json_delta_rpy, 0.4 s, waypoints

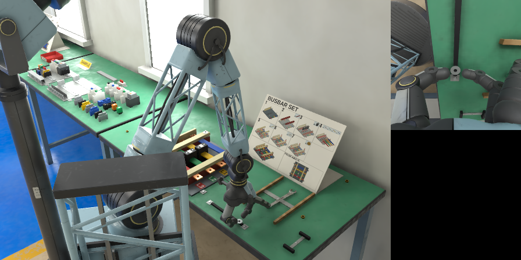R 247 -362 18, 3 -3 -100, 54 -84 4, 25, tips 0 -25 158, 30 124 157, 0 23 160, -30 125 157. Base. Camera -882 -93 1066, 86 -9 -49, -13 -99 -4

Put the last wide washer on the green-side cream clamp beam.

{"arm": {"position": {"x": 0.6, "y": -0.5, "z": -5.9}, "rotation": {"roll": -0.2, "pitch": -0.1, "yaw": 0.0}, "thumb": {"thumb_x": 0.0, "thumb_y": 0.8, "thumb_z": 0.1}, "index": {"index_x": 0.0, "index_y": -0.1, "index_z": 0.1}, "middle": {"middle_x": 0.0, "middle_y": -0.9, "middle_z": 0.1}, "ring": {"ring_x": 0.0, "ring_y": 0.1, "ring_z": -0.1}}}
